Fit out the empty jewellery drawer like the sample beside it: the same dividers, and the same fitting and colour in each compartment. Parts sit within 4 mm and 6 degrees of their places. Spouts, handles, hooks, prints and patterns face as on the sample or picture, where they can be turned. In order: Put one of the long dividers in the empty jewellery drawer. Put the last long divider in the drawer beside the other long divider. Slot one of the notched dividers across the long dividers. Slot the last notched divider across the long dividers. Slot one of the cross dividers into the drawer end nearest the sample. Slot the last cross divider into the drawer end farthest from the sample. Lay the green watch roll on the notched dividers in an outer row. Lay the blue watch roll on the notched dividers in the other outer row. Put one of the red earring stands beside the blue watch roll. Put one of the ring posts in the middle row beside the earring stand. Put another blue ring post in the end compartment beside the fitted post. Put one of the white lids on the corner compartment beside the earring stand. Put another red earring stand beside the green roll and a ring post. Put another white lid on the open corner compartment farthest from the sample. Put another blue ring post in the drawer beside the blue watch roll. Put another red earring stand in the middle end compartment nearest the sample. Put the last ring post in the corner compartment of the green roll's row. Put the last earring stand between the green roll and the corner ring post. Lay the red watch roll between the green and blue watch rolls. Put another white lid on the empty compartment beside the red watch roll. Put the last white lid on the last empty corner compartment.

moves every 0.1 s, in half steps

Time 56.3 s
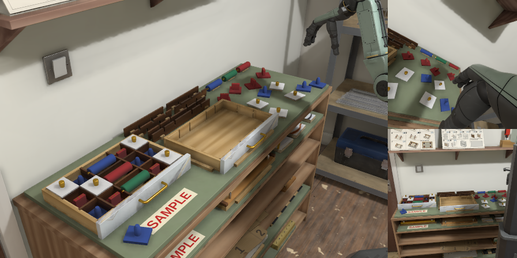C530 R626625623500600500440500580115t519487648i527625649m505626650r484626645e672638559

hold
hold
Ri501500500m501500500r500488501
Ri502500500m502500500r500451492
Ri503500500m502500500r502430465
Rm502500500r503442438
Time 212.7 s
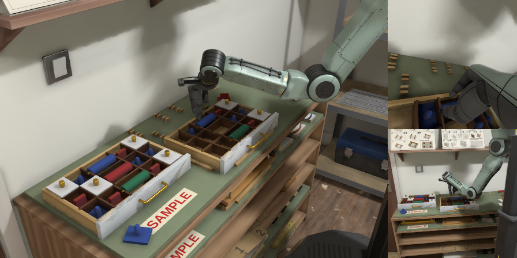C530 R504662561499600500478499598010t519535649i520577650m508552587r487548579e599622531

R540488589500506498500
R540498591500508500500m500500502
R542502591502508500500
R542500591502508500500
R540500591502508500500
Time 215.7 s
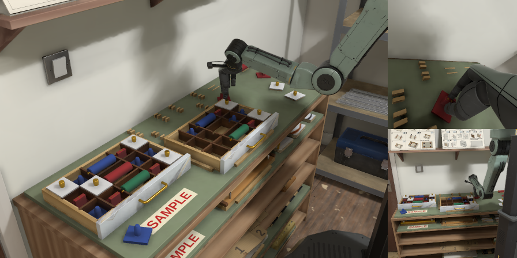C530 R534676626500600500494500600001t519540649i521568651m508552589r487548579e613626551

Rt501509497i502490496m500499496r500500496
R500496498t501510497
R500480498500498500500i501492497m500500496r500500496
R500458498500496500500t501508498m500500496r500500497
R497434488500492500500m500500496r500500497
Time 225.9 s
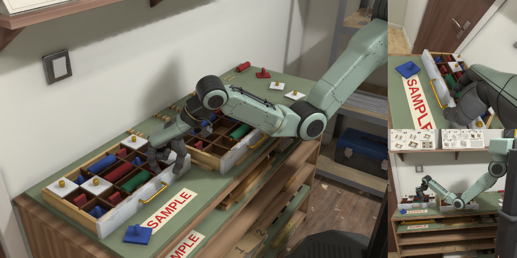C530 R481661472500600501400500501016t519531649i520580650m508552589r487548580e583640505

R467498422498466500500
R467500424498468500500
R467500424498468500500
R466502420499468502500
R464504420499468502500
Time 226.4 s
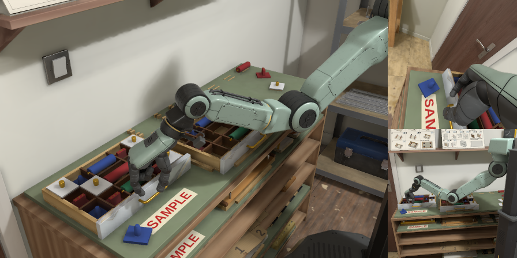C530 R471662450500600501405501470016t519531649i520581650m508552589r487548580e574628497

R468514427498472500500
R473522439498478500500
R482530457499482502500
R490534476497488503500
R496528491496494501500
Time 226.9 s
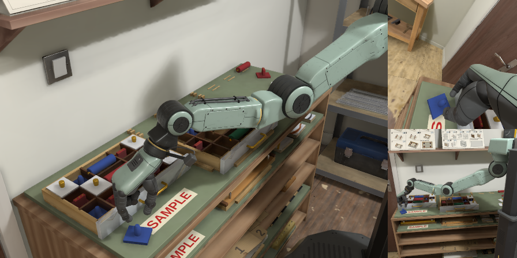C530 R465668435500600501413501452016t519531649i520581650m508552589r487548580e566614492

R498512499498496500500
hold
hold
R502502500
R500506498
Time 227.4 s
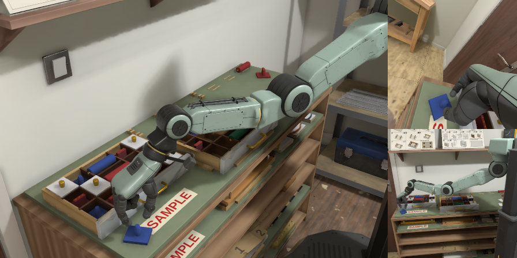C530 R465670435500600500413500450016t519531649i520581650m508552589r487548580e566613492

R497508495
R497508495500502500500
R497510495
R499518496
R500522498t500502500i500497500
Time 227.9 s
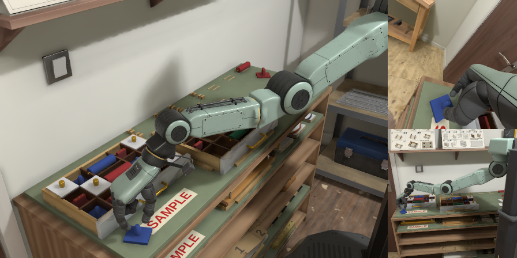C530 R464673434500600500413500451016t519531649i520581650m508552589r487548580e565611491

R500522500t501506500i501494500
R500518500i501494500
R500510502t500505500i501494500
Rt500504500i501494500
R500500500t500504500i501494500
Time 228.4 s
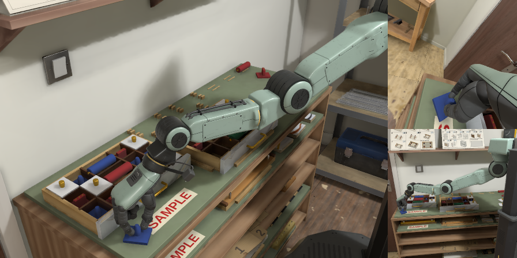C530 R464677434500600500413500451006t520538649i521573651m508552589r487548580e565610491

Rt500501499i500498499
Rt500505498i500495498m500500499r500500499
Rt501509497i501491497m500500496r500500496
Rt501511497i502490497
Rm500500496r500500496
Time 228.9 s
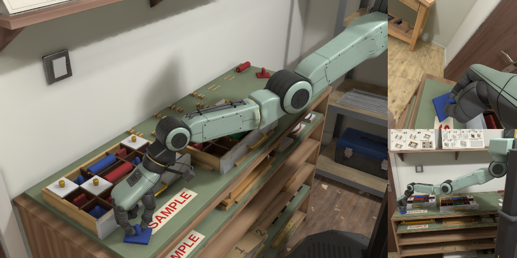C530 R464677433500600500413500451004t520539648i521571650m508552586r487549576e565610490

R500496502t501509498m500500496r500500497
R500480502i501491497m500500496r500500497
R503462503500502500500t501508498i501492497m500500496r500501497
R509450512500504500500m500500496r500501497
R518448522500506500500t501507498i501492498m500500496r500501497
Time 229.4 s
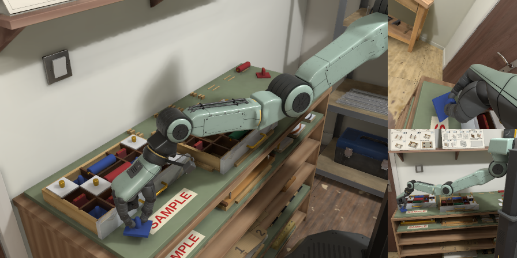C530 R465670435500600500412500452004t520539648i522571650m508553580r487549572e567614492

R520448532500506500500r500501497
R527462543502508500500i501492498m500501498r500501497
R535474553502508500500r500501498
R542482562500508498500i501493498m500501499r500501499
R546488573500512498500
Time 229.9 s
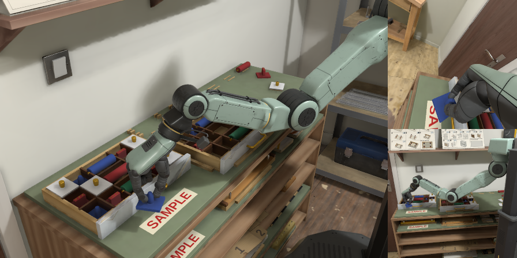C530 R474660447499600500409499459005t520538648i522571650m509554576r487551568e574629498

R553496582501514498500
R558500587501514498500
R558502589501516498500
R559502591501516498500
R559502591501516498500
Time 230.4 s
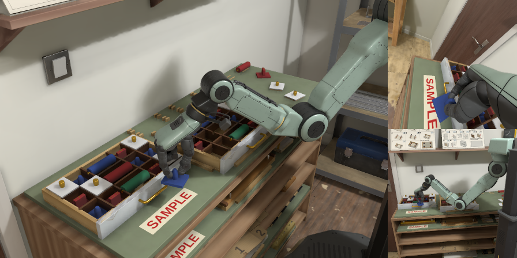C530 R489659471499600500404499472005t520539648i522571650m509554576r487551568e587645509

R558502589501516498500
R558500589501516498500
R559500591501516498500
R558502589501514498500
R558502589501512498500
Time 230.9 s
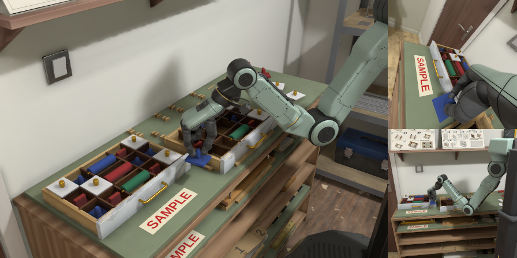C530 R505659495499600500401499487005t520539648i522571650m509554576r487551568e601656520

R556502589501512498500
R553506584501512498500
R546512571501510498500
R530524546501506498500
R513530521
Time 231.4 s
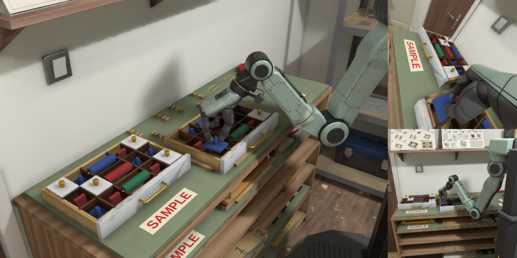C530 R518662515499600500400499496005t520539648i522571650m509554576r487551568e613661528

R504520507
R500506502502502500500
hold
hold
R498502499500502500500
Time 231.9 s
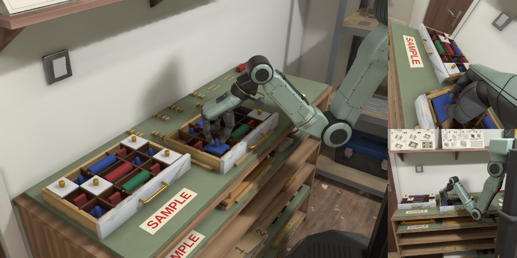C530 R519664516500600501400500497005t520539648i522571650m509554576r487551568e615662528

R497506497500506500500
R498506499
R500506500
R500510500
R500514500
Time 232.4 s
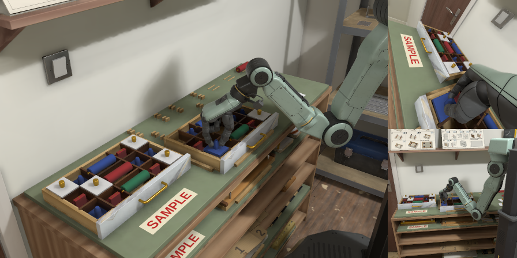C530 R518666516500600501400500500005t520539648i522571650m509554576r487551568e616662528

R500518500
R500522500500500502500
R500526500
R502526500
R502522500
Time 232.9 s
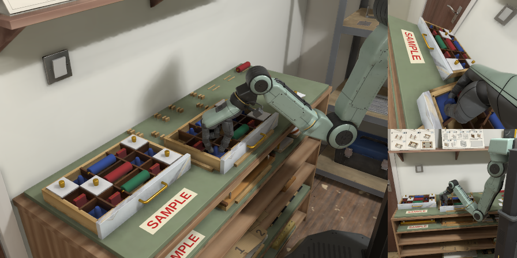C530 R519673516499600501400499500005t520539648i522571650m509554576r487551568e620664528

R500516500
R500510500
R500506500t501505499i500495498
Rt500502500i500498500
R500500500t500499500i500501500
hold
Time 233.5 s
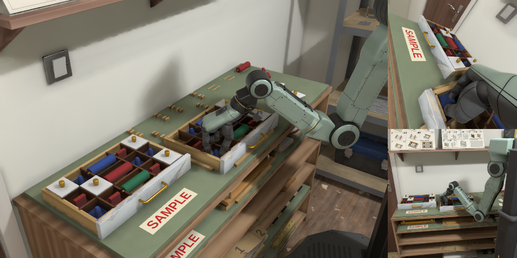C530 R518675516499600501400499500007t520537649i521572651m509554576r487551568e621664528

Rt500499500i500501500
Rt500499500i500501500
Rt500497500i500503500
Rt500497500
Ri499504500m500500502r500499503
R500496500t501500500m500501505r500499506
R500478502t500501500m500500505r500499506
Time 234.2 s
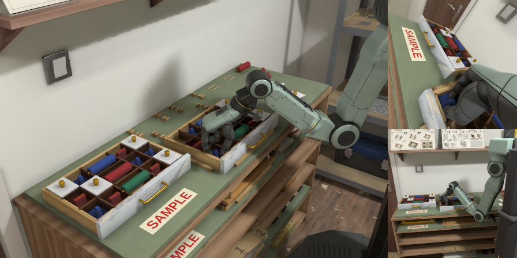C530 R519675516499600501400499500012t520534649i521577650m509554578r487550571e621664528

R501460506m499498508r500499506
R511446528m499498506r500498505
R522442556m500501504r500499504
R530458581m500500503r500499503
R535478596m500500503r500500502
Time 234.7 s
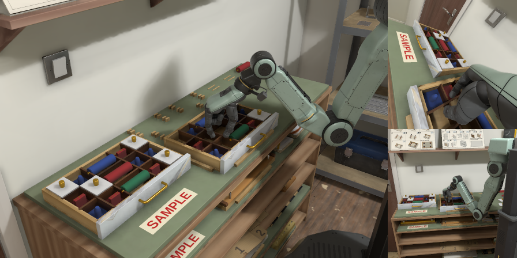C530 R523663527499600501400499500012t520535649i521578651m508553586r487548578e618663531

R539490604500500498500
R539498602m500500502
R539500602
R539500602
R537500602
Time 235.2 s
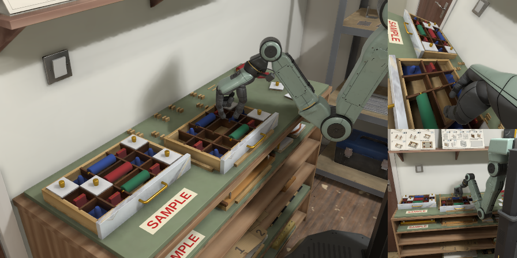C530 R532661553499600500400499500011t519535649i521578651m508552589r487548580e622664540

R537500602502498500500
R539500602
R539500602501500498500
R536500600
R536500600
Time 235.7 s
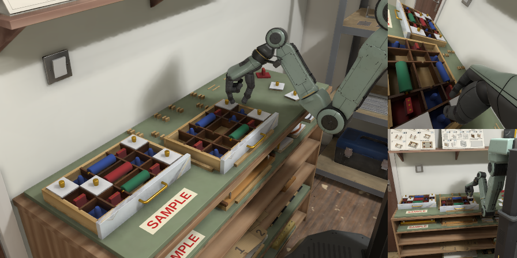C530 R544661584499600500400499499011t519535649i521578651m508552590r487548580e623663550

R539500602
R539500602
R539500602
R538500600500498500500
R536500600
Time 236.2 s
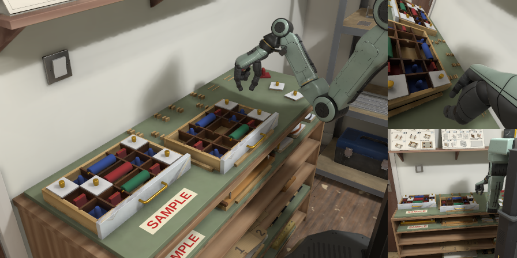C530 R555661613499600500400499498011t519535649i521578651m508552590r487548580e624659564

R537498602
R539498602
R539498602
R538500600
R538500600
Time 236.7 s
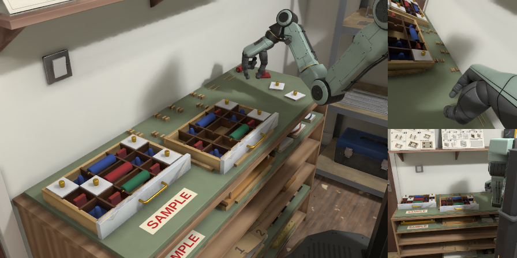C530 R565661641499600499400499497011t519535649i521578651m508552590r487548580e625651582

R539498602
R536498600501500498500
R536500600
R536500600
R538498598
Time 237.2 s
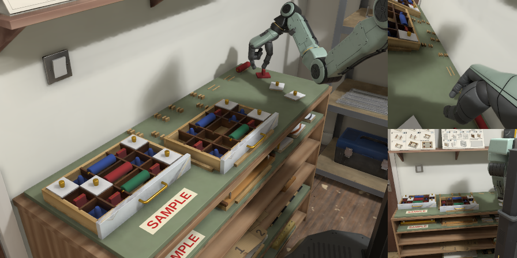C530 R576661670500600499400500497011t519535649i521578651m508552590r487548580e628638600

R537498596
R531506585504498501500
R525514572
R522522558502500500500
R514532540
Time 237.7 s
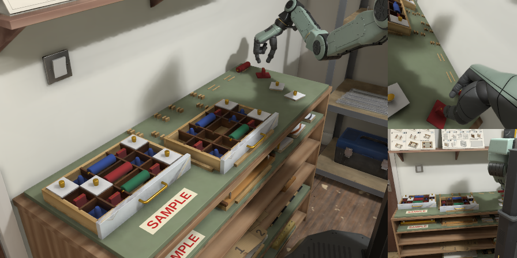C530 R584664692500600499400500496011t519535649i521578651m508552590r487548580e631620615

R505532521
R499518506
hold
R500502498
hold
